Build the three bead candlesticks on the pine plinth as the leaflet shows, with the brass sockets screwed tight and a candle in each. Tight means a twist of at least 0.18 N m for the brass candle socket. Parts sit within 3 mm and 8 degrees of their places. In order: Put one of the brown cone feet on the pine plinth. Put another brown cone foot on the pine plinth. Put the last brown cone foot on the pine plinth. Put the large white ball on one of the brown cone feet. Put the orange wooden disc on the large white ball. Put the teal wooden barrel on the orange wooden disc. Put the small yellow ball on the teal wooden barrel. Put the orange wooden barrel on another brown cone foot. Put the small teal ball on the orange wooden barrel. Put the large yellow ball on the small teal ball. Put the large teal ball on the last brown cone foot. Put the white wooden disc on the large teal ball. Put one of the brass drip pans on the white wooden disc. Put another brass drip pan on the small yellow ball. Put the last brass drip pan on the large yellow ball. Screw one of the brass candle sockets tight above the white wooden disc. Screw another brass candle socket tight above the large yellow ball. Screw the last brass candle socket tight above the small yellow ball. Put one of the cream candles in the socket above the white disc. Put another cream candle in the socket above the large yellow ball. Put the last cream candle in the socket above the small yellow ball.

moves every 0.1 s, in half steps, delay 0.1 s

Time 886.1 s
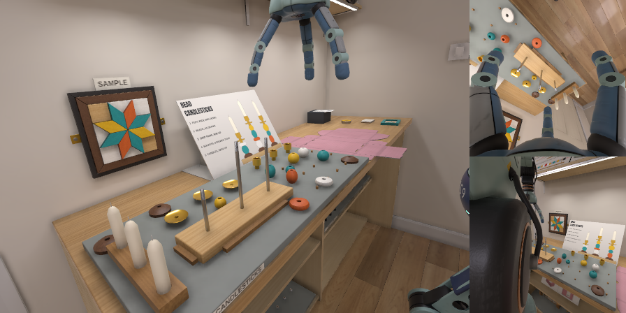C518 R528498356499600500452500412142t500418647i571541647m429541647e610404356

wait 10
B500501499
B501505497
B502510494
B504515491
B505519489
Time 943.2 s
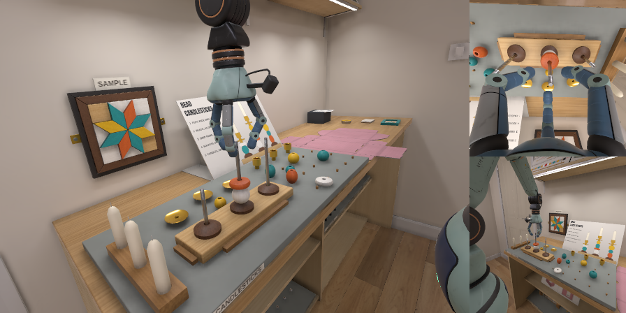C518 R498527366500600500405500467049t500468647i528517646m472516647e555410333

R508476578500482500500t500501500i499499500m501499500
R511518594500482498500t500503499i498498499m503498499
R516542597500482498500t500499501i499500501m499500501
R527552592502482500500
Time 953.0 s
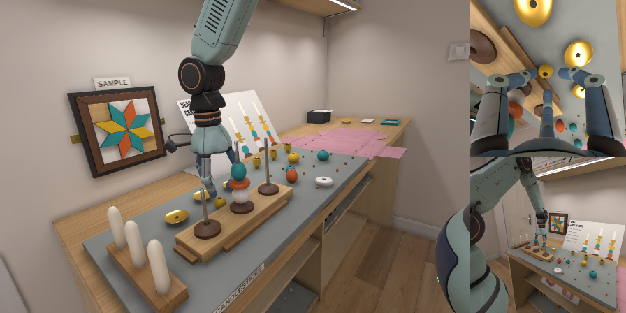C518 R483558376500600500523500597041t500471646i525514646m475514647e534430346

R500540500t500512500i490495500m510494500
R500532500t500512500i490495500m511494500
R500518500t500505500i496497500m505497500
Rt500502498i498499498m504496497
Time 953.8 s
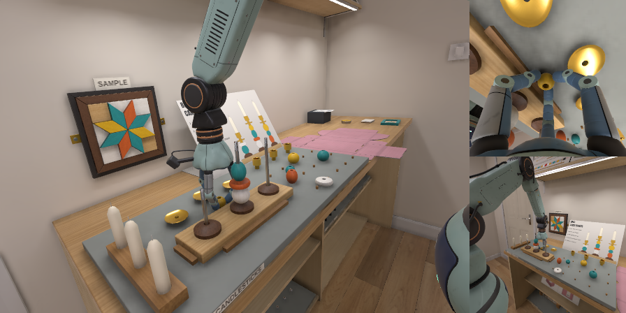C518 R483566376500600500523500597025t500478646i516509644m482512646e530436349

hold
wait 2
Rm504493497
hold
R500500500
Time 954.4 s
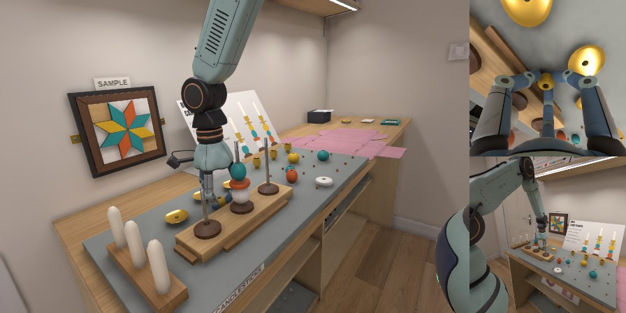C518 R483566376500600500523500597026t500478646i516509645m481512646e530436349

R500490500
R500478500
R500466500
R500464500
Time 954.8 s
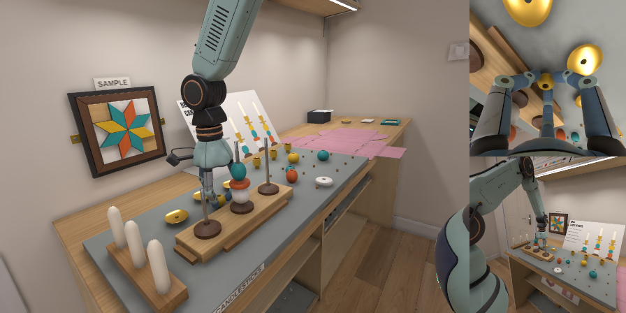C518 R483564376500600500523500597026t500478646i515509645m481512646e531434348

R500476500
Rt500505498i499500500m504493498
hold
hold
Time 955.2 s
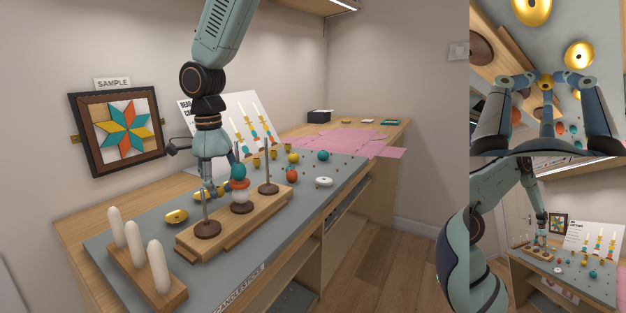C518 R483559376500600500523500597026t500478646i515509645m481512646e533431347

R500472500500488500500
R500442500500472500500i499499499m506494497
R502422498500442502500
R502412498500414500500
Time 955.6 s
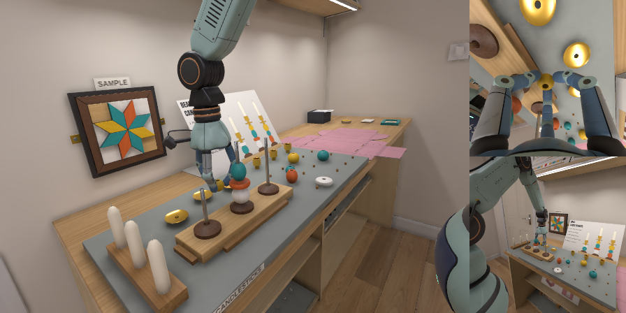C518 R483552376500600500513500599026t500478646i515509645m480511647e536428345

R504408497500402500500
R504408497500400500500
R507408494500396500500
R510410490498396498500
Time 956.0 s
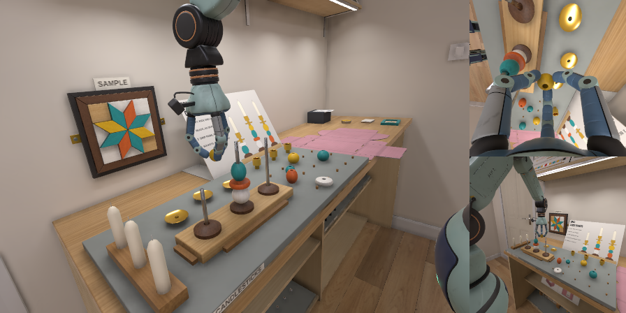C518 R484533376499600501446499584026t500478646i515509644m480511647e545418340

R519414482498398498500
R527422474500398500500
R543456461500400500500
R555492450500408498500
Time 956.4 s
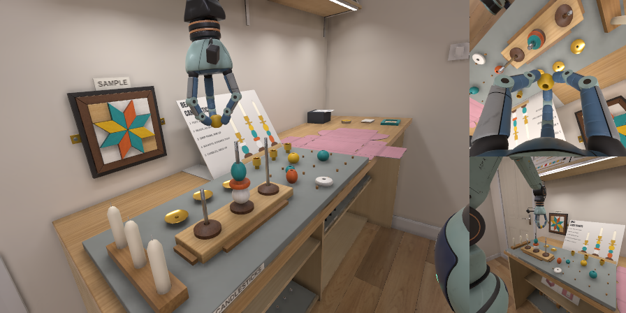C518 R488514372499600500402499522026t500478646i515509644m480511647e555410333

R543524461500436498500
R522538479500468498500
R509528492498488498500
hold
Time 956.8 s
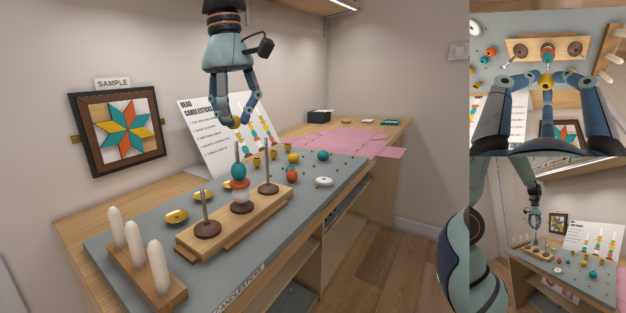C518 R497517364500600500404500473026t500478646i515509644m480511647e561407329

R502500500500500500500
R500500500
R498502500
R498510498
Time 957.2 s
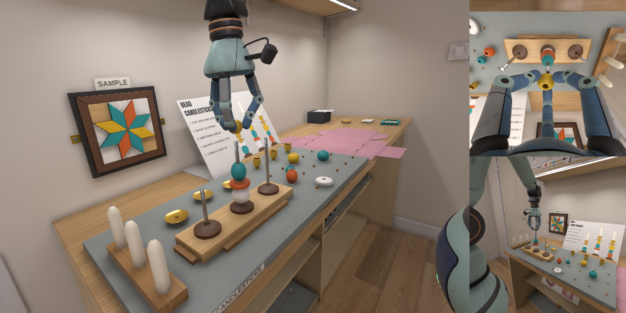C518 R498518363500600500404500471026t500478646i515509644m480511647e561407329

R499520494
R499524496
R500526498
R500534500
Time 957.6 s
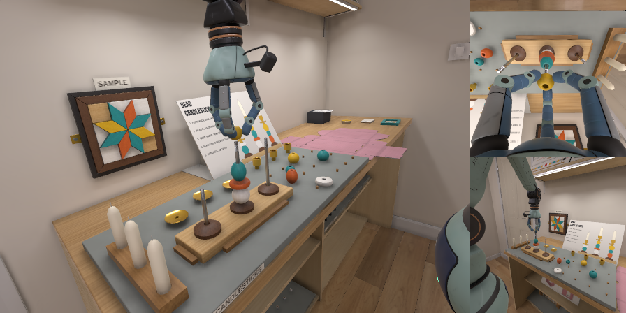C518 R497522363500600500404500471026t500478646i515509644m480511647e559408330

R500542500t500504498i499500500m504495498
R500548500t500501499i499500500m501498499
R500544500t500499500i501501500m499501500
R500526500t500497500i503502500m497502500
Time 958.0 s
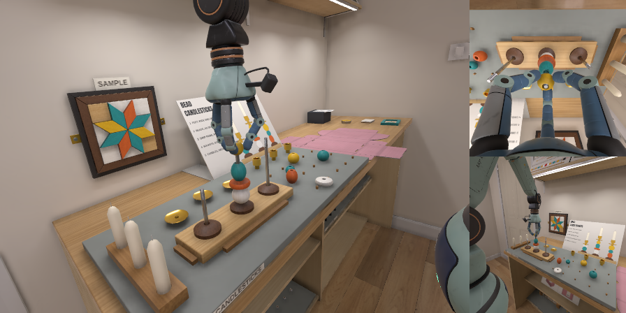C518 R497530363500600500404500471026t500478646i515509645m480511646e555410332

R500508500t500495500i505502500m495503500
Rt500494500i507503501
Rt500496500i506503501m498501500
R500496500i505503501
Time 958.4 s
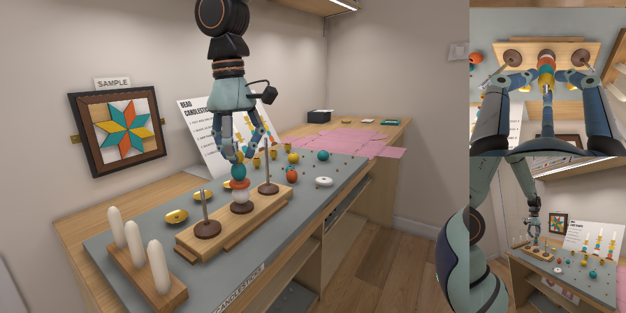C518 R497534363500600500404500471036t500473646i519511645m476514647e553411333

R500476500i503502501
R503454504t500498500i504502501m499501500
R526448525
R549458551
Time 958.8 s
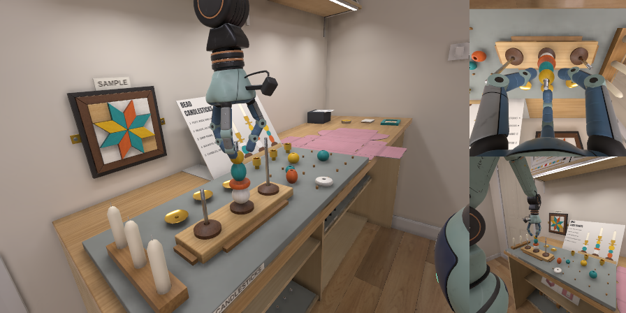C518 R497529363500600500404500471041t500471646i524514646m475514647e556409332

R565470568
R571484577
R576494580
R575500579
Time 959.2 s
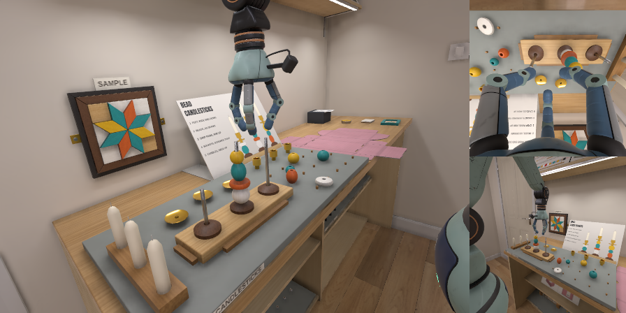C518 R510522377499600500404499471044t500469646i526515646m474515647e564407333

R573514577
R568534574
R560558561
R549578551502500500500
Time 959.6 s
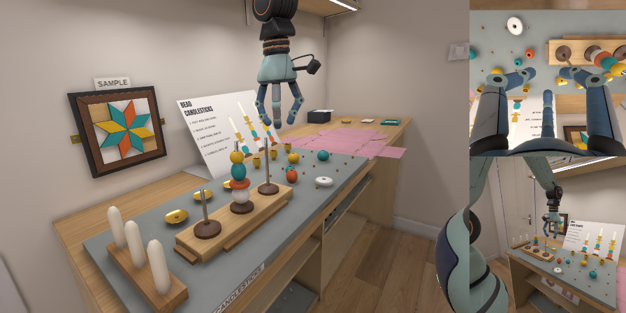C518 R526525394500600499404499471045t500469646i526515646m474515647e566408339

R532592536
R521598522
R510586510
R505564503
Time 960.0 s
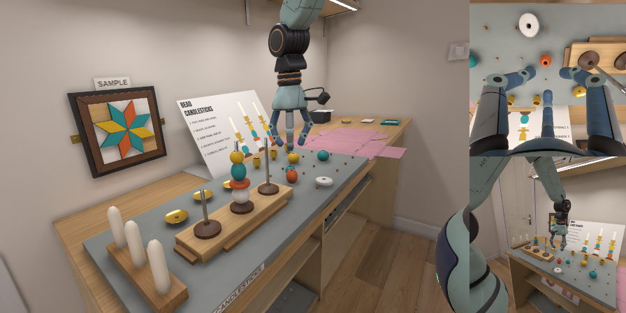C518 R534544402500600499404499471045t500469646i526515646m474515647e562416353

R502534500
R500512500
hold
hold
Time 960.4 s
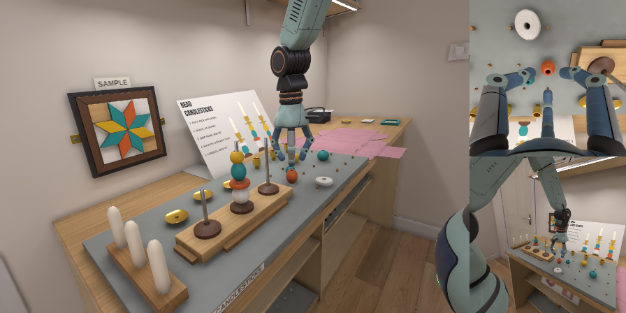C518 R535552403500600500404500471045t500469646i526515646m474515647e560420358

R500514498
R500530498
R498542500
R498544500t500505500i496498500m505497500
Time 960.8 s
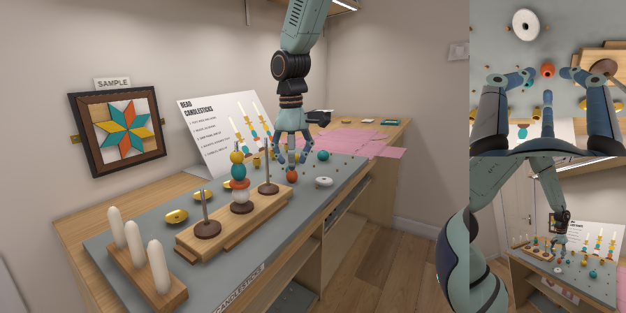C518 R534556402500600500404500471045t500469646i526515646m474515647e559422359

R500540500t500502500i499500500m502499500
R502530500t500504499i494497498m506496498
R500516500t500504500i496498500m504497500
hold
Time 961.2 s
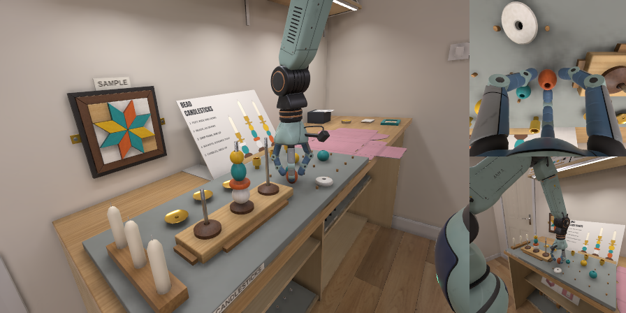C518 R534564403500600500404500471039t500472646i524514646m477513646e556427364

Rt500503501i498499501m503499501
Rt500504500i497498500m503498500
Rt500499500i497498500m501500500
Rt500501499i499499499m502499499
R500502500t500505498i495497498m507496497
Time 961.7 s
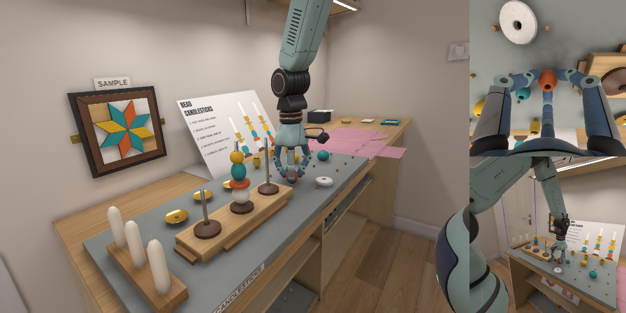C518 R534565403500600500404500471031t500476647i520512647m480511647e556427364

R500500500t500505498i496498498m506497497
R500490500t500504499m505497498
R500476500
R500466500
R500464500
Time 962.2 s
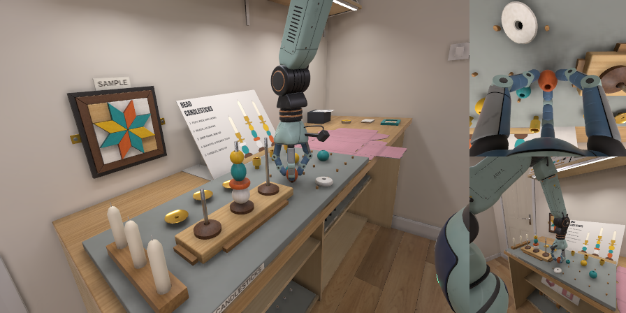C518 R534562403500600500404500471029t500477646i520511646m481511646e556426363

R500478500
R500492500
hold
hold
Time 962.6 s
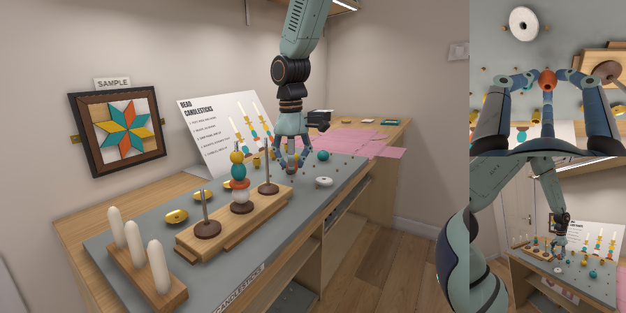C518 R534557403500600500404500471029t500477646i520511646m481511646e558423360

R500478498
R497454496
R490434490
R482422481
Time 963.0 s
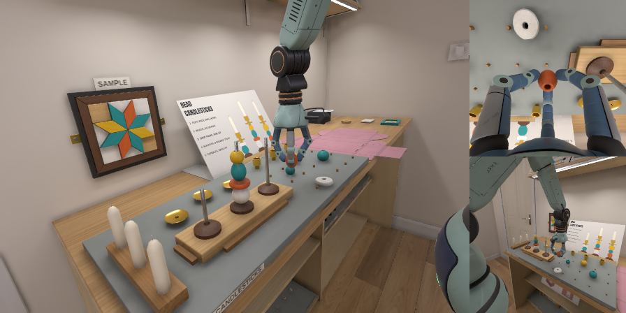C518 R534551402500600500404500471029t500477646i520511646m481511646e560420357

R474418471
R466424464t500505499i495497498m505496498
R459428457i494497498m506496498
R454434454t500505498
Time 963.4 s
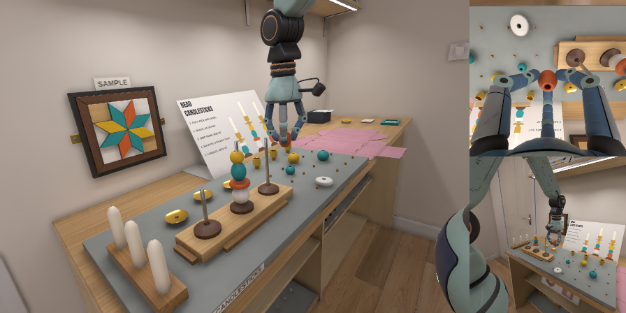C518 R527533395500600501404500471029t500477647i520511646m481511646e564411345

R452442453m506496497
R454450452
R461470461
R472488471
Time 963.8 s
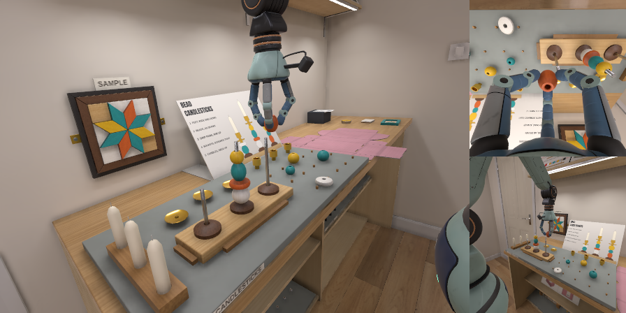C518 R518521385500600501404500471029t500477646i520512646m481511646e566407335

R484496483
hold
hold
hold
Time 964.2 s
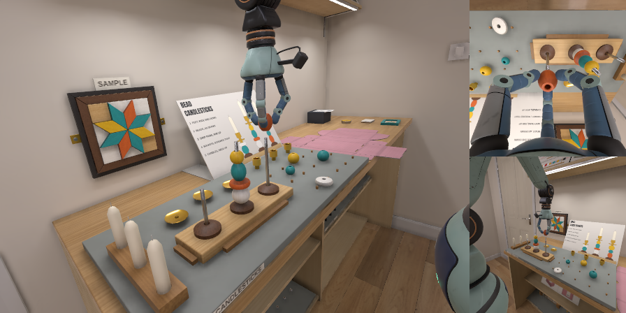C518 R515520382500600500404500471029t500477646i520512646m481511646e566406333

R498512502
R498522502
R498526502
R500526500
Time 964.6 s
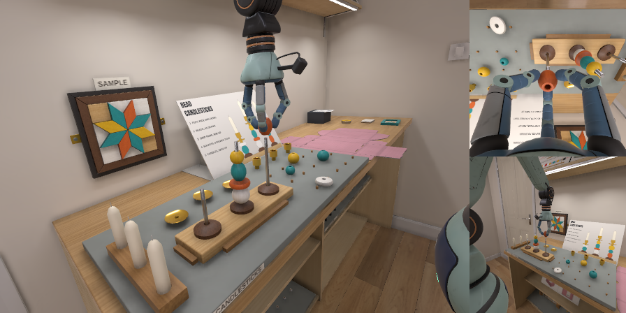C518 R515523382500600500404500471029t500477646i520512646m481511646e564407334

R500532500
R500538500
R500552500
R500562500
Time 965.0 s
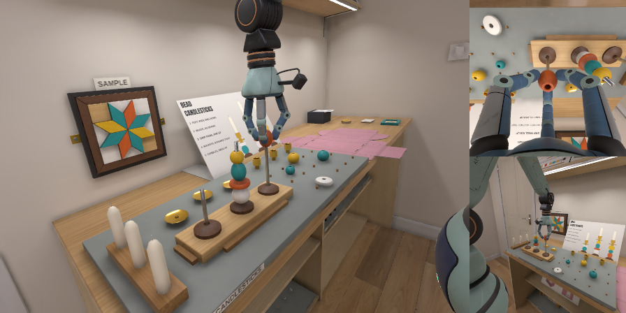C518 R514531382500600500404500471029t500477646i520512646m481511646e561409337

R500568500
R500568500t500504499i495497498m505497498
R500562500t500501499i498499499m502499499
R500546500t500499500i501501500m499501500
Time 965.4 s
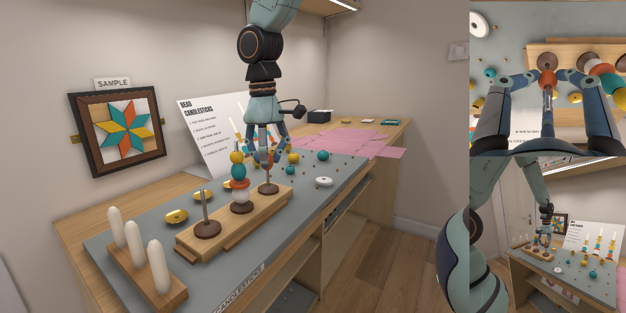C518 R514546382500600500404500471029t500477646i520511646m481511646e555415344

R502524498t500497500i503502500m497502500
R502508498t500495500i504503500m495502500
Rt500494500i505503500m493504500
Rm495503500
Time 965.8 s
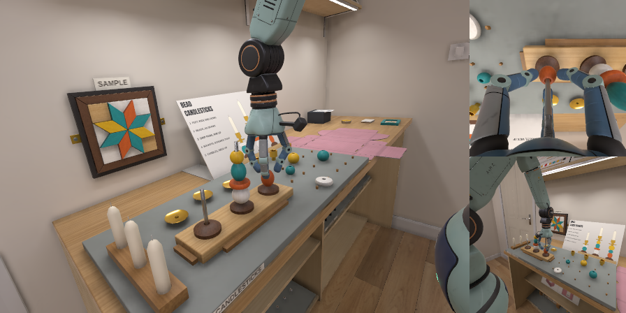C518 R515551382500600500404500471037t500473646i523514646m478513646e552418347

R498496502
R498478502
R505458503m501500500
R528456515500496500500t500504499i495497499m505497499
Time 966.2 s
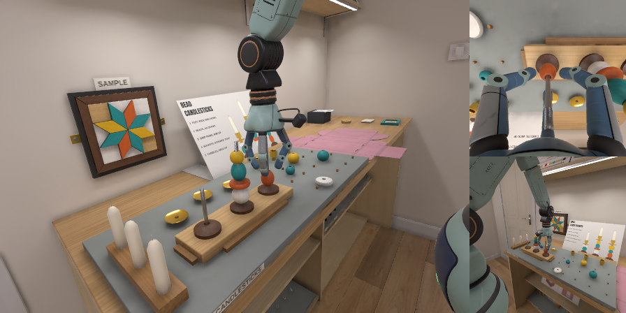C518 R514548382500600500404500471044t500470646i526515646m474515646e553417346

R553468532500490500500t500499500i501500500m500499500
R569492549500482500500t500503499i496497499m504498499
R574512560500476498500t500500501i501500501m499501501
R564524573500476498500
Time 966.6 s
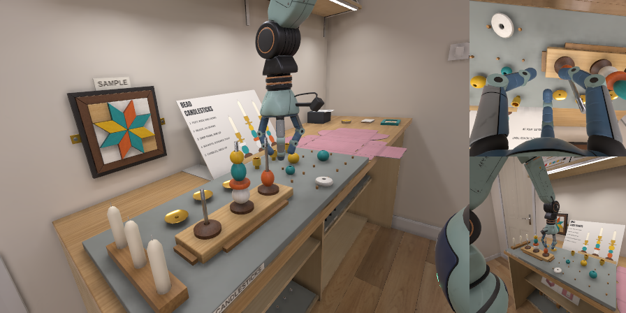C518 R526543390499600500408499462040t500471646i524514646m477513646e560413345

R548526586500476500500
R531528592500476500500
R518528590502476500500
R511532571502484500500
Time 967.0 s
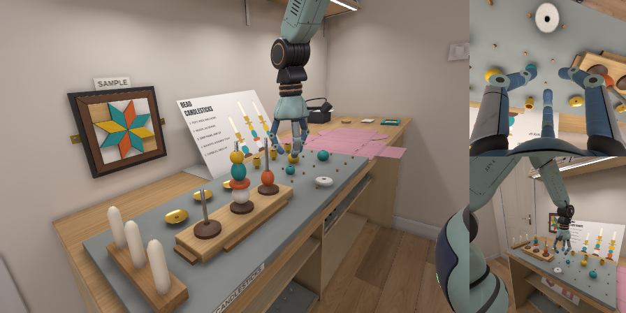C518 R536549409499600499416499445041t500472647i525514647m476514647e562419357

R505532544502492500500
R502520520
R499508506
hold
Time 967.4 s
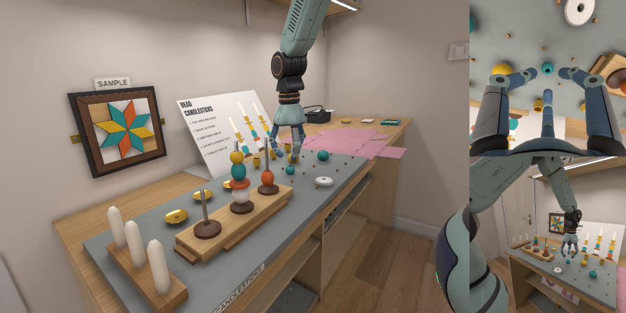C518 R537554418500600499420499440041t500472647i525514647m476514647e561426365

hold
R500514498
R498530498
R498540500
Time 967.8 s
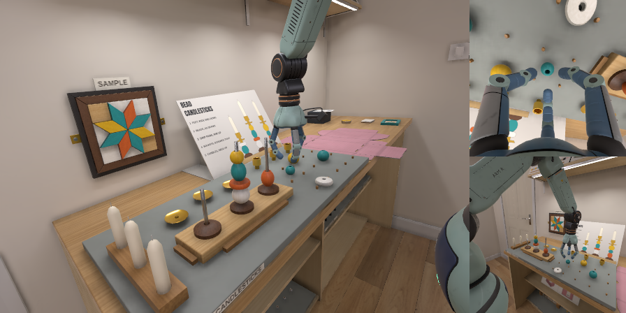C518 R537556417500600500420500440041t500472647i525514647m476514647e560427366

R500544500t500507500i494497500m505497500
R500540500t500511500i491495500
R500530500t500506500i495497500
R500516500t500505500i495497500m505497500
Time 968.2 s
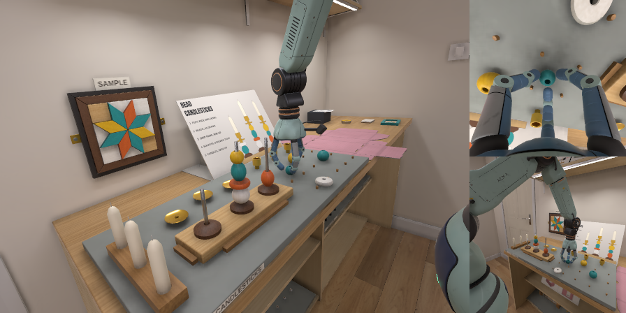C518 R536565417500600500420500440029t500479647i519511647m479512647e558432370

Rt500502499i498499499m502499499
Rt500505498i493496497m506496497
R500502500t500506497i491495496m507495496
Ri492496496
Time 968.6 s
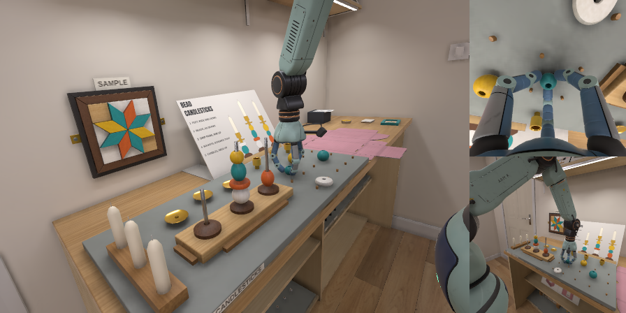C518 R536566417500600500420500440026t500481647i518510647m481511647e558433371

Rm507496497
hold
R500498500i493496497
R500488500
R500478500
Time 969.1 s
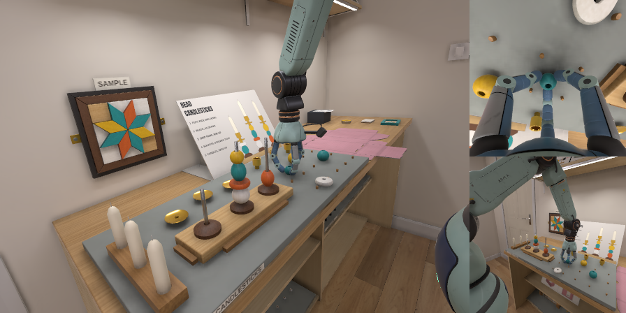C518 R536566417500600500420500440025t500481646i517510646m480511646e558433371

R500468500
R500464500
R500476500
hold
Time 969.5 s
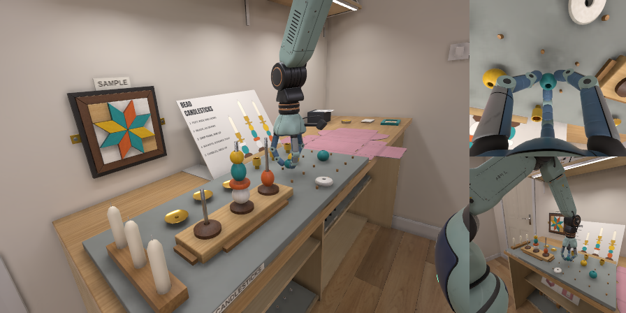C518 R536560418500600500420500440025t500481646i518510646m481511646e559429368

R500500500
hold
R500494500
R497472496500502500500
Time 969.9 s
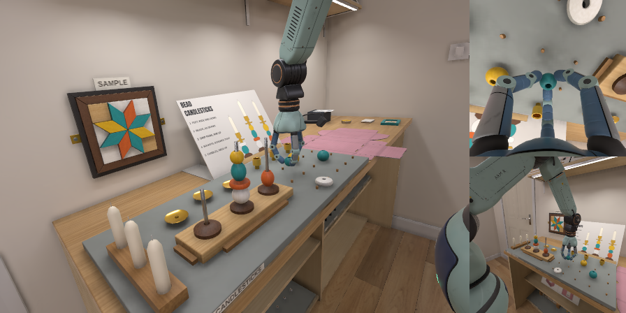C518 R536559417500600500420500441025t500481646i518510646m481511646e559429368

R494446491500506500500m508497497
R485426475500512500500
R476414460500516498500
R466418446500520498500
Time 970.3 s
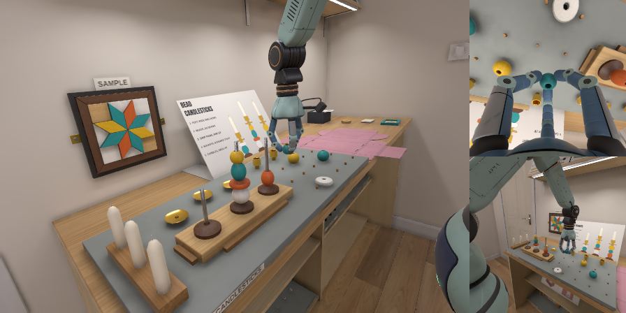C518 R534546414500600500416500446025t500481646i518510646m481511646e561422361

R460428437498522500500
R455436428498520500500
R452444424498520500500
R449448421498520500500
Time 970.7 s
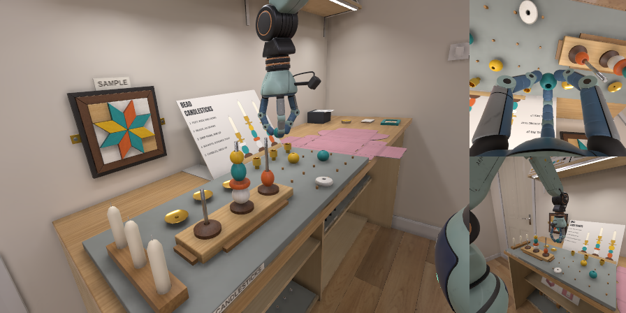C518 R525530399500600500409500460025t500481646i518510646m481511646e563412346

R451456422498520500500
R460472435498514500500
R470488453498506500500
R483498475
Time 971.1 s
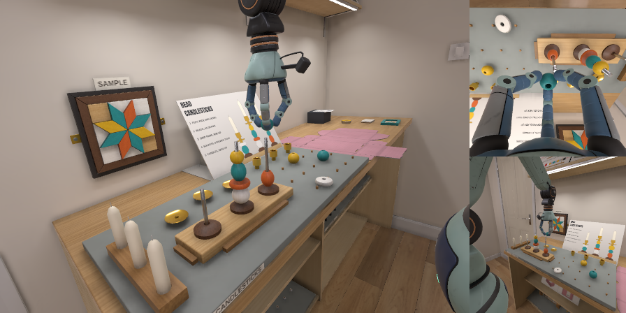C518 R516522384500600501404500471025t500481646i518510646m481511646e565407335

hold
hold
hold
R502512500
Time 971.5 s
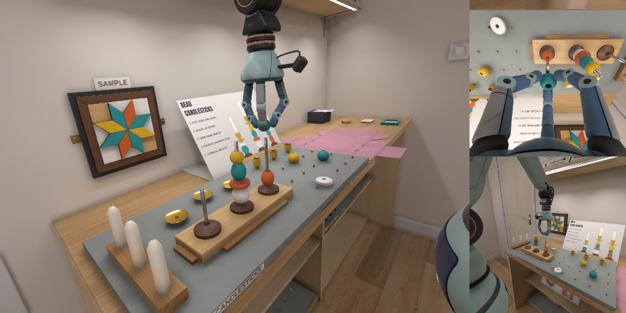C518 R515522382500600500404500471025t500481646i518510646m481511646e565407334

R504522499
R502526500
R500528500
R500536500
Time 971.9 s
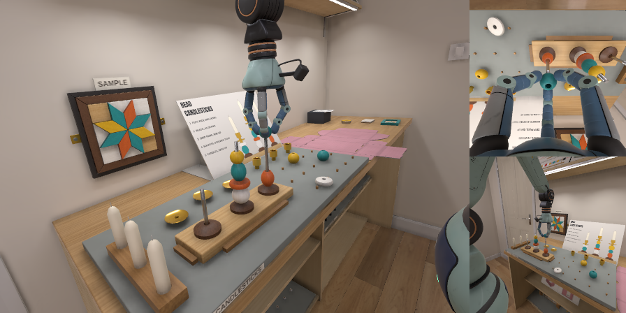C518 R515527381500600499404500471025t500481646i518510646m481511646e563408336

R500548500
R500560500
R500568500t500504499i495497498m506497498
R500564500502500500500t500501499i498499499m502499499
